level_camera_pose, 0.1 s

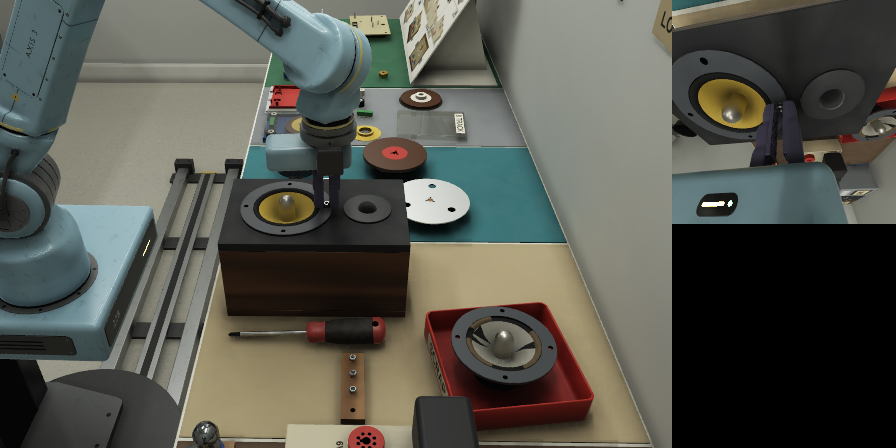R -11 495 725, 0 100 0, 100 0 6, 7. Base. Camera 641, 0 60 80, 100 1 0
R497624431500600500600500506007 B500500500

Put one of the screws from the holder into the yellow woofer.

R497624431500600500591500458005
